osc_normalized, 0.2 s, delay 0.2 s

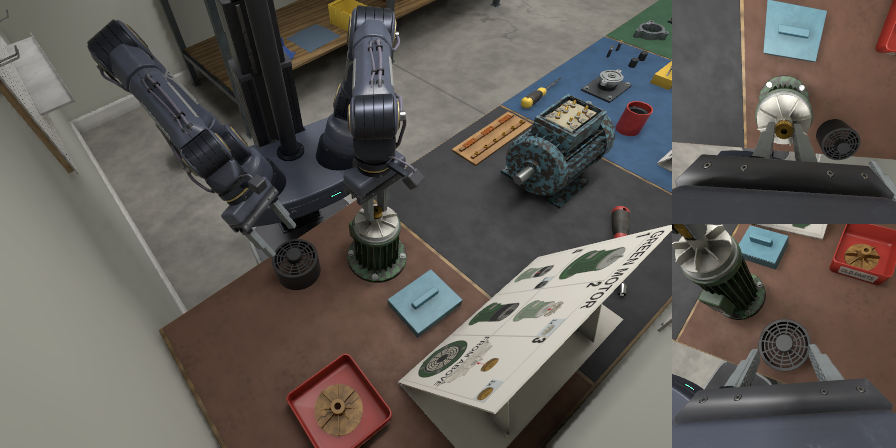R 436 -173 116, 42 31 -85, 59 -81 0, 70. L 510 16 170, 0 0 -100, 22 -98 0, 25. Base. Camera 976 -234 795, -59 21 -78, 43 90 -9

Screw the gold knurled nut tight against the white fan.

[0.050, 0.035, -0.101, 0.000, 0.000, 0.000, 0.02, 0.000, 0.000, 0.000, 0.000, 0.000, 0.000, 0.09, 0.000, 0.000, 0.000]
